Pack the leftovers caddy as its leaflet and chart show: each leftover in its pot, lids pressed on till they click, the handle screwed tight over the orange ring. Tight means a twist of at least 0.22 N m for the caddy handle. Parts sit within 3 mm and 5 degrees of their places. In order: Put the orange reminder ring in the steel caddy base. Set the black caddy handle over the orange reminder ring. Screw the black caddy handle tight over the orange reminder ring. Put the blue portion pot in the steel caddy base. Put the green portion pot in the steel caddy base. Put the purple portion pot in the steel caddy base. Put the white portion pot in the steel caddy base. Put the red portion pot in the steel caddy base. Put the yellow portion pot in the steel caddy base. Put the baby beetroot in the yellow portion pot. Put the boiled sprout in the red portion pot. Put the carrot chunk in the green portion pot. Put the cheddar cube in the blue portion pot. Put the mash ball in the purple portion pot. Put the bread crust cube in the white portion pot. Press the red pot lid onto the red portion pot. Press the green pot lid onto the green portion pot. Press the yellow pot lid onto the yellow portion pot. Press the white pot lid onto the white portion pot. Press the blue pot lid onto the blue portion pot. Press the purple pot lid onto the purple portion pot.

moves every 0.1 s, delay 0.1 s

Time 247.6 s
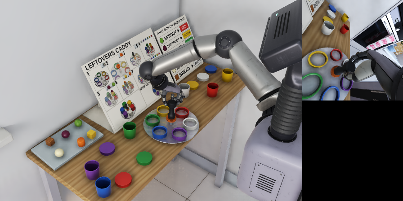C538 R520710515500600500593500537036t514516605i521563605m505565606r491536547e562631489

R500499498500442500500t499491500i500508500m500509499r500499504e527479502
R500498497500434500500t500494500i500505500m500505499r500499504
R500498497500432500500m500500499r500499505e542481508
R500499497500432501500r500499504
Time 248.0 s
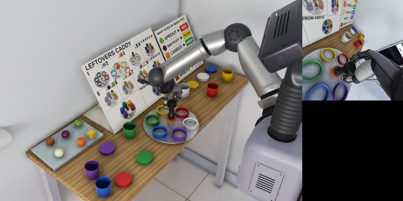C538 R520711515500600500558500582050t513508605i520570606m505572605r492535550e569625489

R500499497500432501500r500499504e553493515
R501500497500432500500t500501500r500500502
R502499497500432500500
R502500497500432500500
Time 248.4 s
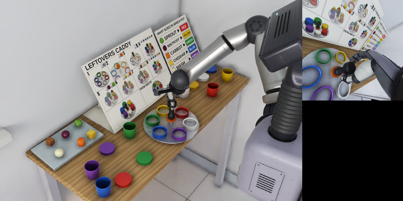C538 R520711514501600500469501595050t513508605i520570605m505570605r492534555e591622495

R501499497500437500500
R501499498500447501500
R500499499500458501500
R499499500500464501500e518515508
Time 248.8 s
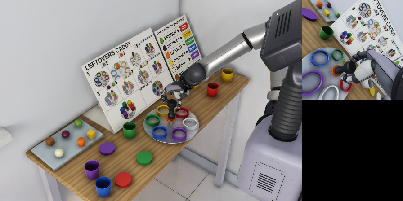C538 R521711513501600499417501556049t513509605i520570605m505570605r492534555e602624496

R499499500501465500500e528540520
R500499500501462500500
R502499500500460500500
R502499500500457500500
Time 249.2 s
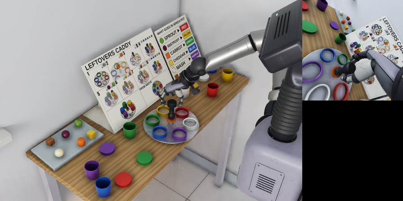C538 R521711513501600500400501509049t513509605i520570605m505570605r492534555e612639503

R501499499500450500500
R501499500500443500500
R500499500500437501500
R500499500499433501500
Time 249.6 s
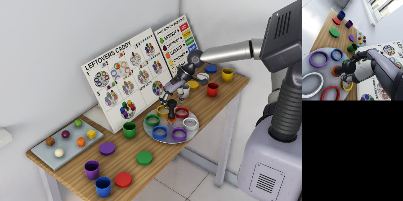C538 R522711514502600500413502451049t513509605i520570605m505570605r492534555e606648507

R499499499499431501500
R499499499499433501500
R499499499499452501500
R500499499500474500500
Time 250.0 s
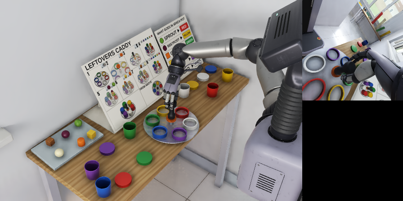C538 R521710514500600500466500406049t513509605i520570605m505570605r492534555e591649508

hold
R501499499
hold
hold
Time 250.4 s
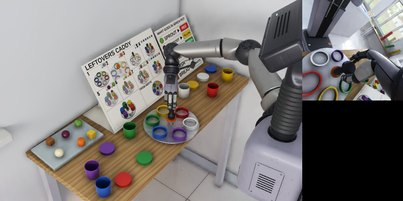C538 R521710514500600500489500401049t513509605i520570605m505570605r492534555e585650507

Re498496499
Re494487496
R500499498e490481493
Re487477490
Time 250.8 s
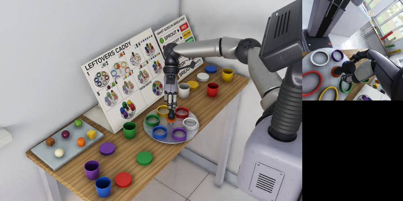C538 R521710514500600500488500401049t513509605i520570605m505570605r492534555e583646505

Re486478489
Re484478487
Re482480486
Re481482485
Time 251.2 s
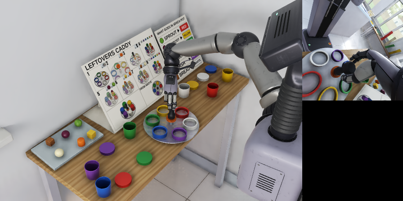C538 R521711514500600500488500401049t513509605i520570605m505570605r492534555e580641503

Re480484484
Re478485483
Re476487482
Rt500504500i500496500m500496501e478489482
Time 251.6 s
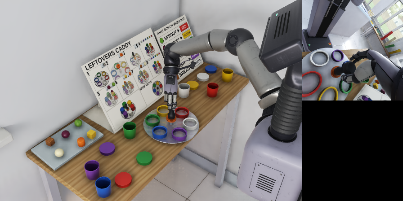C538 R521711514500600500488500401049t513509605i520570605m505570605r492534555e570633495

R500499499500503500500t500512500i500488500m500488501
R501499499500507500500
R501499499500513500500t500508499i500496499m500496499
R501499499500520500500t501518495i499493498m500493496r500500498
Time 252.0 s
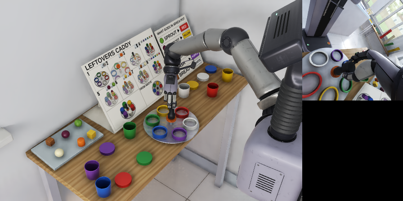C538 R521710514500600500484500401033t513516605i520561606m505562606r492534555e567632493

R500499498500537500500t504530490i498487496m500486494
R500499497500553500500t504531489i498485496m500484494r500500497
R500498496500564500500t504531488i498483496m499482494e532467489
R500498496500567500500r500500498e528467483
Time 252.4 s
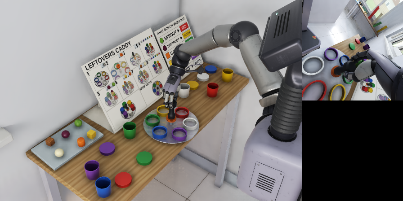C538 R521711514500600500433500426031t512518604i520561605m505562605r492534552e577623491

R499498497500568500500t505532488r500500498e524469479
R498498497500568500500r500500498
R498498498500569500500
R498498498500569500500t504530489i498487496m501486495r500501498
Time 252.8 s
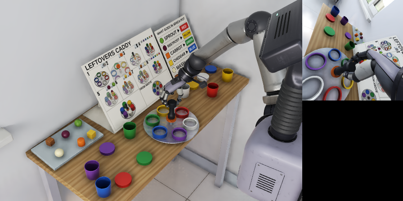C538 R521711514500600500401500489030t512518604i520560605m504561605r492534550e583615486

R498499498501568500500t503527491i498489497m501488496r500501498e515493498
R499499498501568499500t503524493i499490498m501489497e505499502
R498498498500568500500t503523494m500490497r500501498e489502500
R498498499500568500500t503522494i499490498e471502493
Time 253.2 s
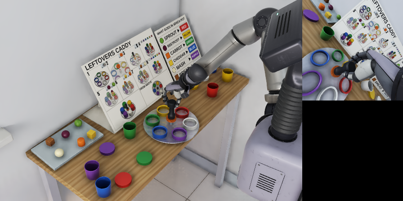C538 R521711514500600500433500574031t512518604i520561605m505562605r492535548e586612484

R498499499501568500500t503520494r500501499
R498499499501568500500t503519495i498491498m500490497
R498499500501568500500t503522493i498489497m501489496
R498498500500568500500t503529490i498486496m500486495
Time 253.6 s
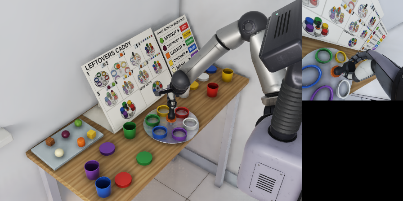C538 R520711514500600500499500600031t513518604i520561605m504561605r492536547e576613480

R499498500500568500500t504532488i498484495m500484494
R499498500500568500500t504533487
R499498500500568500500
R499498500500564500500e475531507
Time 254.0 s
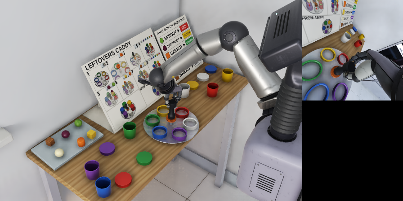C538 R520711514500600500573500569030t513518604i520560605m505561605r492536547e562620479

R499498500500545500500t504531488i498485496
R499498499500523500500t504529490i498486496m500486495
Rt503526492i498487497m500488496
Rt503523493i498488497m500489496
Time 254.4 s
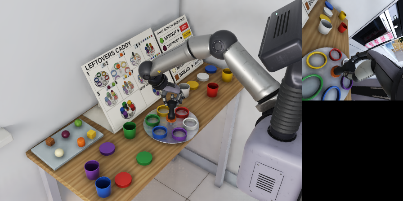C538 R520711514500600499597500525030t513518604i520561605m504561605r492536547e556629481

Rt503521494i498489498
Rt502516496i499492498m501492497
R500498499501497500500t501505499i500497499m500497499
R500499499501493500500t500499500i500501500m500501500
R499499499500487500500t500498500i500502500m500502500
R499499499500480500500t500497500i500503500m500503500
